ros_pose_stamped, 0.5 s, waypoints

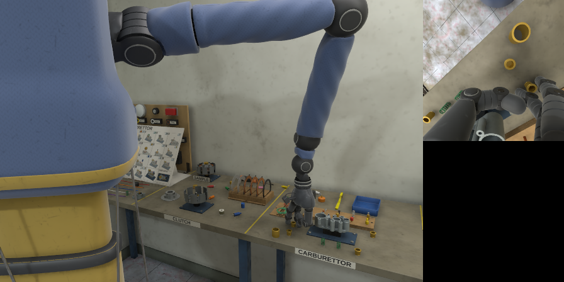R 175 -775 25, -2 -4 -100, 98 18 -2, 23, tips 0 31 122, 15 96 176, -15 58 178. Base. Camera -858 -369 632, 97 -7 -22, -8 -100 -4
pose: {position: {x: 0.1755, y: -0.7747, z: 0.0248}, orientation: {x: 0.638, y: 0.770, z: -0.019, w: 0.005}}
gripper: {position: 0.0233}
thumb: {thumb_x: 0.0000, thumb_y: 0.0311, thumb_z: 0.1220}
index: {index_x: 0.0152, index_y: 0.0957, index_z: 0.1759}
middle: {middle_x: -0.0152, middle_y: 0.0582, middle_z: 0.1780}
base: {forward: 0.0000, left: 0.0000, turn_left: 0.000}

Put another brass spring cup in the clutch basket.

pose: {position: {x: 0.1770, y: -0.7730, z: 0.0248}, orientation: {x: 0.638, y: 0.770, z: -0.019, w: 0.006}}
gripper: {position: 0.0224}
thumb: {thumb_x: 0.0000, thumb_y: 0.0322, thumb_z: 0.1248}
index: {index_x: 0.0152, index_y: 0.0954, index_z: 0.1762}
middle: {middle_x: -0.0152, middle_y: 0.0583, middle_z: 0.1776}
base: {forward: 0.0000, left: 0.0000, turn_left: -0.001}
